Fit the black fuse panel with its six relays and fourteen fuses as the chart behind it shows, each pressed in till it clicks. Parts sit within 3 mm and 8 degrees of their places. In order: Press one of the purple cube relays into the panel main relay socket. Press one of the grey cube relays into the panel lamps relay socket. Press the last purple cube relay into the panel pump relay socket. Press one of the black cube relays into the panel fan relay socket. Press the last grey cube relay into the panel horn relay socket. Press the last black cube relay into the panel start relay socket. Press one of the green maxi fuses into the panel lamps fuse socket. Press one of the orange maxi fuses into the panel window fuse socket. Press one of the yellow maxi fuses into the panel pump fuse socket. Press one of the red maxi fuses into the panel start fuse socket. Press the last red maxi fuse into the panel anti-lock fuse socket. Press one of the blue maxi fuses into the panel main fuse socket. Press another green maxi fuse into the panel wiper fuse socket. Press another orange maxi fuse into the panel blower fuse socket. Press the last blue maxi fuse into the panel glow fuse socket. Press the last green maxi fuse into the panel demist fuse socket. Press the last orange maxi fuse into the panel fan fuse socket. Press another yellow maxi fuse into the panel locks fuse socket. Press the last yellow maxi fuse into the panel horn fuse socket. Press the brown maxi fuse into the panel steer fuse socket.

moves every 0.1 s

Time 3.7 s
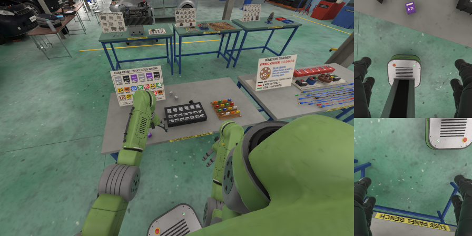C550 R558674325500600500412500453126t518426647i518574647m482574647r482426647e537635255 L468654350500600500588500547126t518574647i518426647m482426647r482574647e459606275 E472550

R500499499 L499499498t500499500i500501500m500501500r500499500
R499504502500495500500t500506500i500494500m500494500r500506500 L495501495500499500500t500494500i500506500m500506500r500494500
R497511507500486500500t500512500i500489500m500489500r500511500 L489505490500498500500t500488500i500512500m500512500r500488500
R489516513500475500500t500511500i500489500m500489500r500511500 L480510483500497500500t500489500i500511500m500511500r500489500
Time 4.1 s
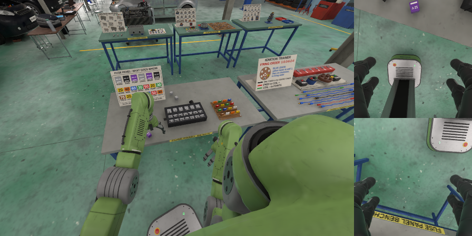C550 R557677327500600500416500445118t518433647i518567647m482567647r482433647e537636256 L465655348500600500588500548118t518567647i518433647m482433647r482567647e458608273 E472550

R476518519501465500500t500509499i500490499m500490499r500510499 L471514477500496500500t500491500i500511500m500511500r500489500
R464516522501460500500t500506500i500489500m500489500r500511500 L465517471500495500500t500494500i500511500m500511500r500489500
R455511521501458500500t500505500i500489500m500489500r500511500 L462519468500495500500t500495500i500511500m500511500r500489500
R450506519501458500500t500505500i500488500m500488500r500512500 L460520467500495500500t500495500i500511500m500511500r500489500
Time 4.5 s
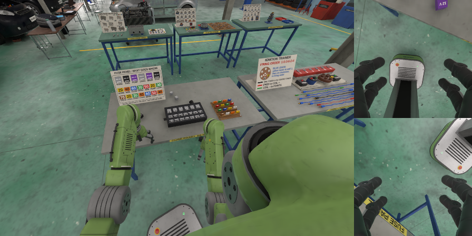C550 R541684337501600499465499406092t518444647i518552647m482552647r482448647e539638261 L450663336500600501584499554091t518556647i518449647m482449647r482551647e452616261 E472550

R448503517501458501500t500507500i500489500m500489500r500511500 L460520467499495500500t500493500i500511500m500511500r500489500
R448501516501457501500t500508500i500489500m500489500r500511500 L460520467499495500500t500492500i500511500m500511500r500489500
R449500515501457501500t500508500i500488500m500488500r500512500 L460520467499495501500t500492500i500511500m500511500r500488500
R451500515501458501500t500509500i500488500m500488500r500512500 L461518466500495501500t500491500i500512500m500512500r500488500
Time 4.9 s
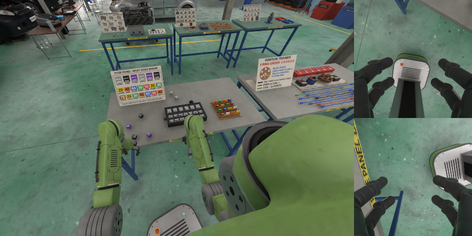C550 R519685344501600500527499404068t518454647i518538647m482538647r482462647e538637270 L433671322500600500579499561068t518546647i518462647m482462647r482538647e447622249 E472550

R452500516500458501500t500509500i500488500m500488500r500512500 L462517465500495501500t500491500i500512500m500512500r500489500
R452499516500458501500t500509500i500495500m500495500r500505500 L463516462499495500500t500492500i500505500m500505500r500495500
R453499517501458501500t500511500i500496500m500496500r500504500 L464513461499495500500t500489500i500504500m500504500r500496500
R454500517501458501500t500504500 L465510459499495501500t500499499i500503499m500503499r500497499
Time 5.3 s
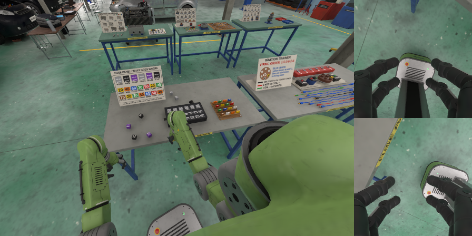C550 R502686350501600499572499431050t518464647i518530647m482530647r482470647e532635281 L419677308501600501575499566050t518536647i518470647m482470647r482530647e445626237 E472550

R455500518500458501500t500506499i500487497m500487497r500513497 L467507457500495501500t500493499i500514497m500514497r500486497
R455499519500458502500t500503500i500499500m500499500r500501500 L468504456500495501500t500496500i500501500m500501500r500499500
R456499520501457502500t500505499i500495499m500495499r500505499 L467501456499495501500
R457500521501457501500t500503500i500505501m500505501r500495501 L464499459499495501500t500497500i500499500m500499500r500501500
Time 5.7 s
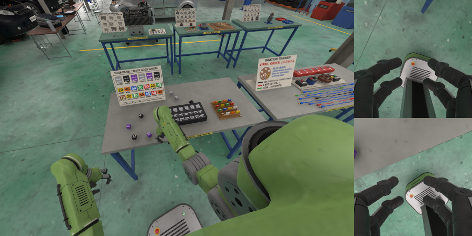C550 R481686360501600499600499494037t518471646i518524646m482524646r482476646e522630293 L403679288500600501570499572040t518530647i518474646m482474646r482526646e447627226 E472550

R456500523501458501500 L461500462499495500500i500497500m500497500r500502500
R455502524501458501500 L458500465499495500500i500498500m500498500r500502500
R456505524501458501500 L456500468499495501500
R461509522501463502500 L454499470499495501500
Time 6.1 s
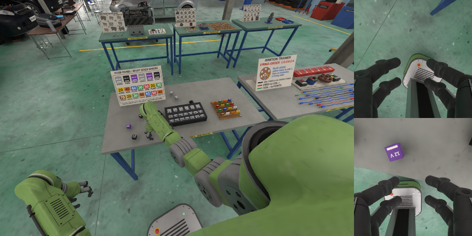C550 R462688370501600499585499553040t518472646i518527647m482527647r482472647e509621307 L385679273500600501564499577040t518528646i518472646m482472646r482528646e445627224 E472550

R469511518501471502500 L452499472499495501500
R480511512501482501500 L452499473499495501500
R489508506501493501500 L453499474499495501500
R496505502 L457498476500495501500
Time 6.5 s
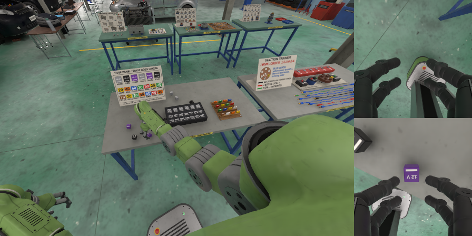C550 R454693374501600500572500570040t518472646i518528647m482528647r482472647e501613314 L365679262501600500558499581040t518528646i518472646m482472646r482528646e435625227 E472550

L464498481500495501500
L475498487500496501500
L485498492499497501500
L493498496
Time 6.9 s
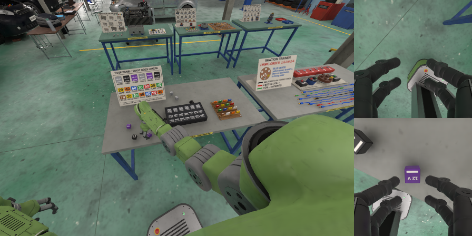C550 R454693374500600500572500570040t518472646i518528647m482528647r482472647e501614315 L355679257501600500553500585040t518528646i518472646m482472646r482528646e427624228 E472550

hold
hold
R501499499
L501499499
L501499499
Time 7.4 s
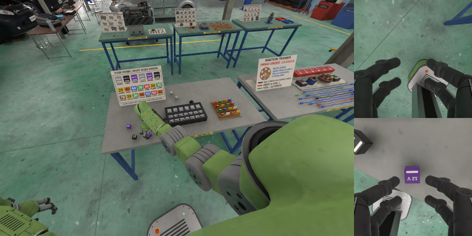C550 R454693374500600500572500569040t518472646i518528647m482528647r482472647e500614315 L355679257500600500553500585040t518528646i518472646m482472646r482528646e426624228 E472550

L502498499
hold
hold
R502500499
R502505500
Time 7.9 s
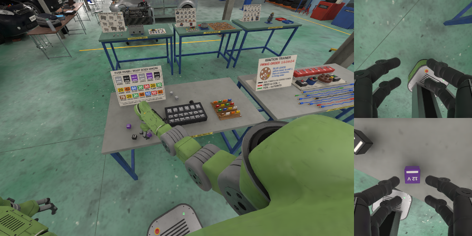C550 R454693374500600500572500570040t518472646i518528647m482528647r482472647e500614315 L355679257500600500553500585040t518528646i518472646m482472646r482528646e426624228 E472550

R502510500500501500500t500502500i500497500m500497500r500503500
R501511500t500508500i500492500m500492500r500508500
R501511499t500511500i500488500m500488500r500512500
R501509499t500511500i500488500m500488500r500512500
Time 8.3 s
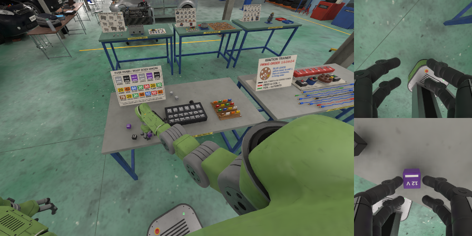C550 R454698375501600500572500569026t518479646i518521647m482521647r482479647e499613316 L355679257500600500553500585040t518528646i518472646m482472646r482528646e426624228 E472550

R502506499t500502499i500495498m500496498r500504498
R502504498t500510495i500482492m500486493r500514493
R502502499t500520490i500469484m500475486r500525486
Rt500524489i500466482m500473485r500527485
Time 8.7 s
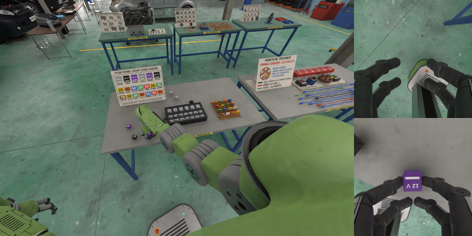C550 R454700375500600500572500569022t518481646i518519646m482506641r482494641e499612317 L355679257500600500553500585040t518528646i518472646m482472646r482528646e426624228 E472550

R502501499t500526488i500464481m500479488r500521488
Rm500480489r500520489
hold
R502499499 L501499498500499500500
R502493498 L503499491500497500500
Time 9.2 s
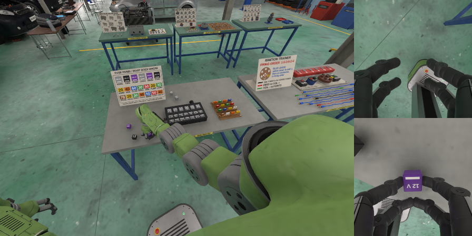C550 R454700375500600500573500569021t518481646i518519646m482505641r482495641e499612317 L355679256500600500553500585040t518528646i518472646m482472646r482528646e426624228 E472550

R502485499 L506499481500495500500
R502474499 L510498468501492500500
R502466498 L512496459501489500500
R502462498 L516495455500488500500
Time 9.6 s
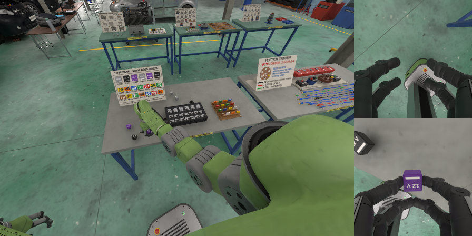C550 R454691374500600500573500569021t518481646i518519646m482505641r482495641e501614314 L358678244500600501543499590040t518528646i518472646m482472646r482528646e432625223 E472550

R502462499 L518494456499489500500
R501463500 L520493458499489500500
R501465500 L521492459499488499500
R501472500 L523491460499488499500
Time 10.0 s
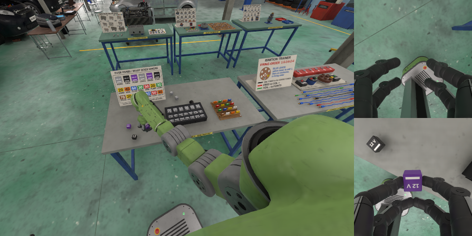C550 R454675375500600501573500569021t518481646i518519646m482505641r482495641e501611313 L365676227500600501527499596040t518528646i518472646m482472646r482528646e442624219 E472550

R501482500 L524490462499488499500
R501490500 L523489466499488500500
L521490472499489500500
L515493482499491499500
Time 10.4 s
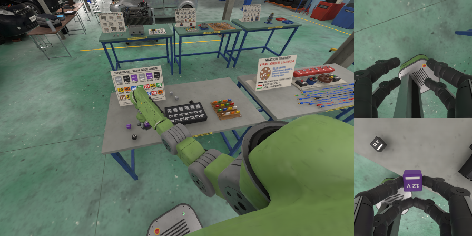C550 R454670375500600500572500569021t518481646i518519646m482505641r482495641e501609314 L375671213499600501510499599040t518528646i518472646m482472646r482528646e451623218 E472550

L509496489500493499500
L504498495500496499500
hold
hold
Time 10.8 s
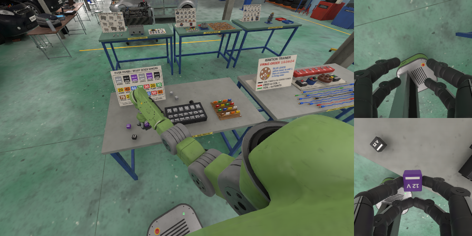C550 R454671375500600500572500569021t518481646i518519646m482505641r482495641e501608314 L377670210500600500504499600040t518528646i518472646m482472646r482528646e452622218 E472550

hold
hold
R503498498
hold
hold
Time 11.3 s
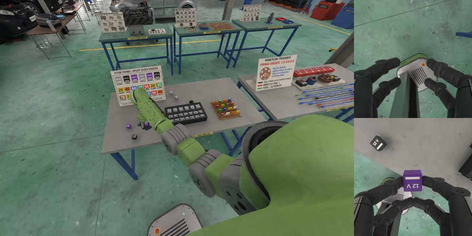C550 R454670374500600500572500569021t518481646i518519646m482505641r482495641e501609313 L377670210500600500504500600040t518528646i518472646m482472646r482528646e452622218 E472550

hold
hold
R501500499 L502500499
R501504499e500505501 L502505499e501505500
R501512499e500512501 L501512499e500513500
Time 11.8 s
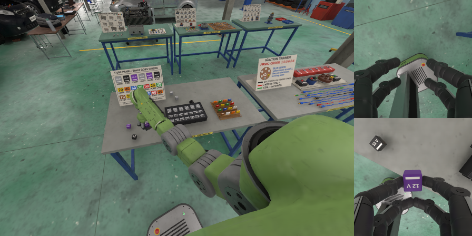C550 R454671374500600500572500569021t518481646i518519646m482505641r482495641e501608313 L377671210500600500504500600040t518528646i518472646m482472646r482528646e452621218 E472550

R501518500e500518501 L501518500e500519500
R501518500e500518501 L501517500e500519500
R501512500e500513501 L501512500e500514500
hold
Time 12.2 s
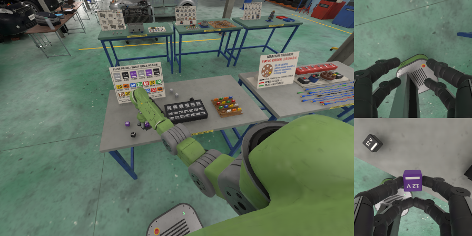C550 R454671375500600500572500569021t518481646i518519646m482505641r482495641e501609313 L377670210500600500504500600040t518528646i518472646m482472646r482528646e452622218 E472550

hold
hold
L501500499
R501499499
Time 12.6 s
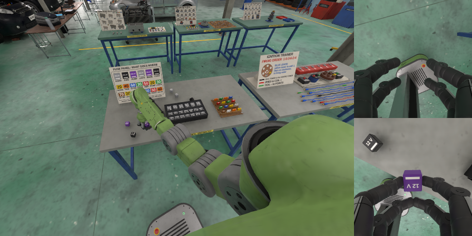C550 R454670375500600500572500569021t518481646i518519646m482505641r482495641e501609314 L377670210500600500504500600040t518528646i518472646m482472646r482528646e452622218 E472550

B501499500
B505496498
B511492496
B517486494
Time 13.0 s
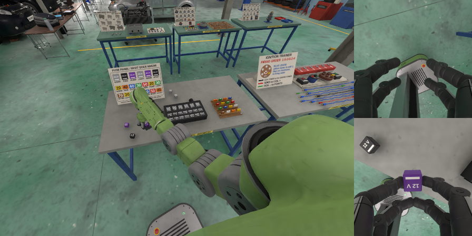C550 R454670376500600501572499569021t518481646i518519646m482505641r482495641e501609314 L377671211500600501504499600040t518528646i518472646m482472646r482528646e452622218 E472550

B523481491
B529476489
B535471487
B540467485
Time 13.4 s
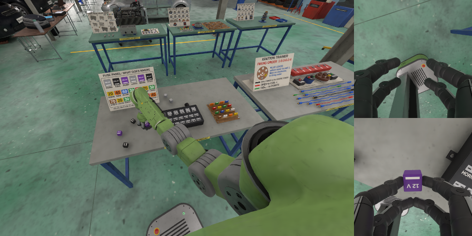C550 R454670375500600500572500569021t518481646i518519646m482505641r482495641e501609312 L377671211500600501504499600040t518528646i518472646m482472646r482528646e452622216 E472550

B544464483
B548461482
B550458481
B553456480
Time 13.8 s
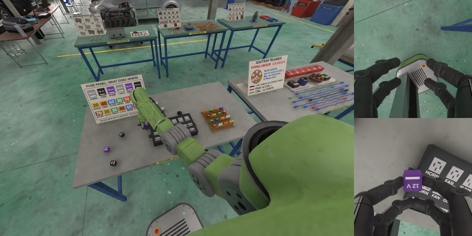C550 R454670375501600500572500569021t518481646i518519646m482505641r482495641e500609311 L377671210501600500504500600040t518528646i518472646m482472646r482528646e452622214 E472550

B555454479
B556454479
B556453479
B555454479
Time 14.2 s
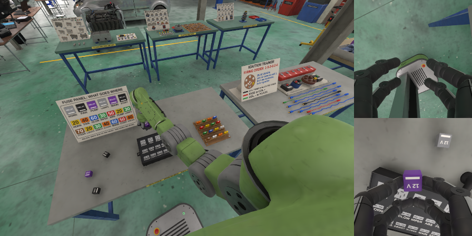C550 R454670374500600500573500569021t518481646i518519646m482505641r482495641e500609309 L377671210500600500504500600040t518528646i518472646m482472646r482528646e452622213 E472550

B554455480
B552457481
B549459482
B545462482
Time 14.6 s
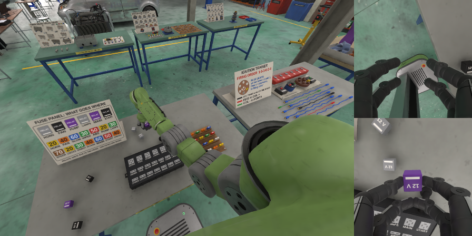C550 R454670374500600500572500569021t518481646i518519646m482505641r482495641e500609310 L377670209500600500504500600040t518528646i518472646m482472646r482528646e452622213 E472550

B541466484
B537470486
B532474488
B526479490
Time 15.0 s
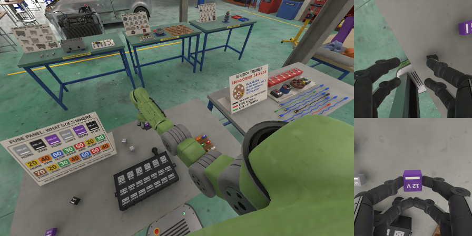C550 R454670374500600500572500569021t518481646i518519646m482505641r482495641e501609310 L377670209500600500504500600040t518528646i518472646m482472646r482528646e452622214 E472550

B520484493
B514489495
B507494497
hold
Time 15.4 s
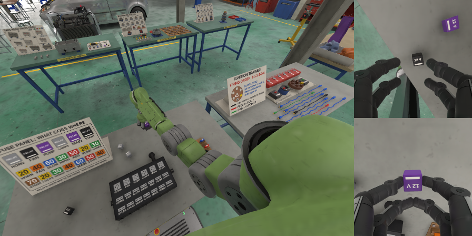C550 R454670374500600500572500569021t518481646i518519646m482505641r482495641e501609312 L377670209500600500504500600040t518528646i518472646m482472646r482528646e452622216 E472550

hold
hold
hold
hold
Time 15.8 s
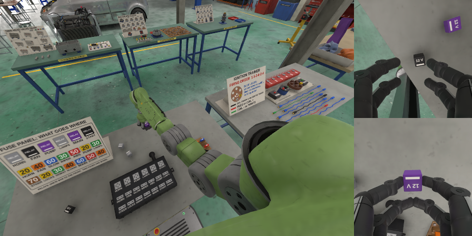C550 R454670375500600500572500569021t518481646i518519646m482505641r482495641e502609314 L377671210500600501504499600040t518528646i518472646m482472646r482528646e452622218 E472550

hold
hold
hold
hold
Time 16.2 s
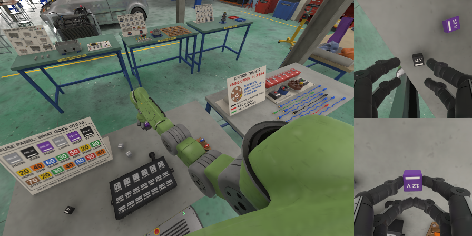C550 R454670374500600500573500569021t518481646i518519646m482505641r482495641e501609313 L377670210500600500504500600040t518528646i518472646m482472646r482528646e452622217 E472550

E502501
E519505
E546513
E571520
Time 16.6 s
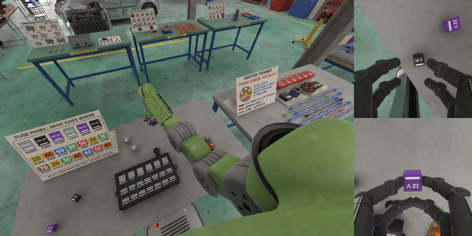C552 R469670379500600500579500561021t518481646i518519646m482505641r482495641e510608314 L376670223500600500514500599040t518528646i518472646m482472646r482528646e451622223 E478552

E578522
E562517
hold
Rm500481488r500519488
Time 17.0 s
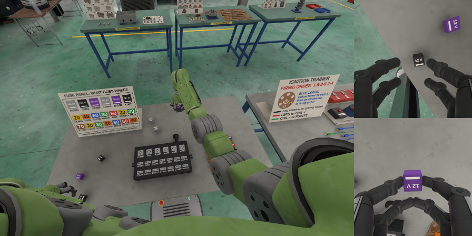C556 R507668384500600500592500539021t518481646i518519646m482505641r482495641e530607310 L378669256501600500538500592040t518528646i518472646m482472646r482528646e451620237 E493556

Ri500465482
Rm500482488r500518488
hold
Rm500483489r500517489
Rm500484489r500516489
R500499494500506500500m500483489r500517489
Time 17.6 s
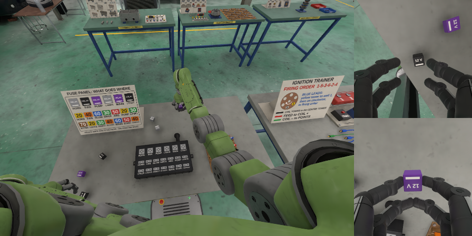C556 R508668383500600500593500538021t518481646i518519646m482505640r482495640e531607310 L378669257501600500539500592040t518528646i518472646m482472646r482528646e451620238 E493556

R497500487500515500500
R494500479500527500500m500482490r500518490
R492500473500538500500
R491500471500544500500
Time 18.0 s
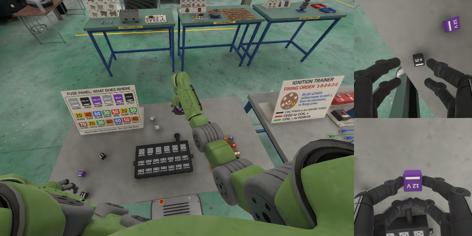C556 R505668375500600500600500494021t518481646i518519646m482505640r482495640e531612303 L378669257501600500539500592040t518528646i518472646m482472646r482528646e451620238 E493556

R491500472500546500500m500481490r500519490
R491500474499546500500m500482490r500518490
R491501475499546501500m500481489r500519489
R492501476499546500500
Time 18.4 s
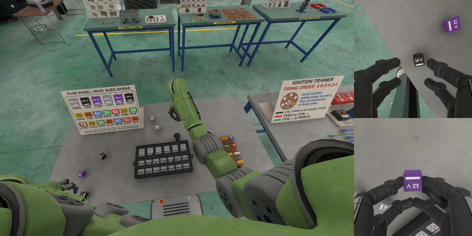C556 R501669364499600500574501432021t518481646i518519646m482505641r482495641e531619294 L378669257501600500539500592040t518528646i518472646m482472646r482528646e451620238 E493556

R493501477499546500500
R494500477500546500500
R495500478500546500500
R496501478499546500500
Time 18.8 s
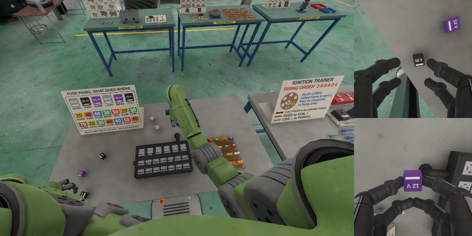C556 R499669355500600501514501401021t518481646i518519646m482505641r482495641e531625287 L378669257501600500539500592040t518528646i518472646m482472646r482528646e451620238 E493556

R497501478499546500500
R499500479499546500500
R500500479499546500500
R501501478499546500500
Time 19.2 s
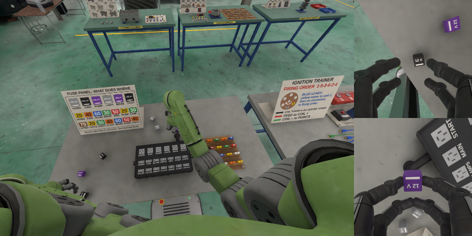C556 R498669346500600500449500414021t518481646i518519646m482505641r482495641e533629281 L378669257501600500539500592040t518528646i518472646m482472646r482528646e451620238 E493556

R502501477500546500500e506507484
R502500476500546500500
R503500475499546500500
R503503474499540500500
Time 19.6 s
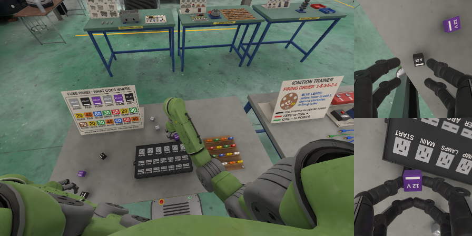C556 R499670336500600500406500465021t518481646i518519646m482505641r482495641e535633274 L378669257501600500539500592040t518528646i518472646m482472646r482528646e451621238 E493556

R502505474499531500500
R501511477500519500500
R500517483500508500500
R500517490
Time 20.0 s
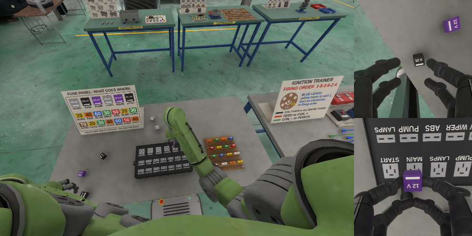C556 R499676327500600501401500488021t518481646i518519646m482505641r482495641e538638267 L378669258501600500539500592040t518528646i518472646m482472646r482528646e451621238 E493556

R501510496
R501504499
hold
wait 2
R500500499
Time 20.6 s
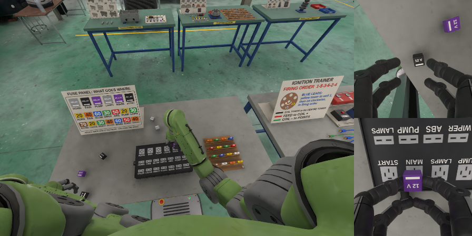C556 R499678327500600500401500488021t518481646i518519646m482505641r482495641e539639266 L378669258501600500539500592040t518528646i518472646m482472646r482528646e451621238 E493556

R498501498500499500500
R498502498
hold
R500502499
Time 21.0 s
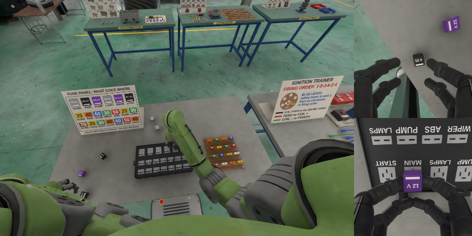C556 R498678327500600500401500487021t518481646i518519646m482505641r482495641e539640266 L378669258501600500539500592040t518528646i518472646m482472646r482528646e451621238 E493556

R501503499
R501505499
R501505499
R501506499
